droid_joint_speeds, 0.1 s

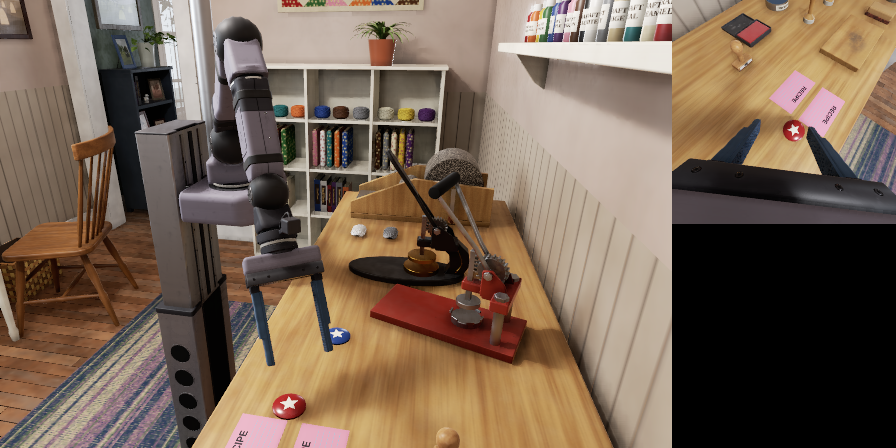R joints 57 34 116 -4 -4 7, 352 -442 89, 31 -46 -83, -86 -50 -4, 86. Torso joints 878. Camera 534 -1024 559, -19 91 -37, 98 20 0

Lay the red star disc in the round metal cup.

[0.18, 0.26, -0.10, -0.84, -0.16, 0.63, 0.33, 0.000]
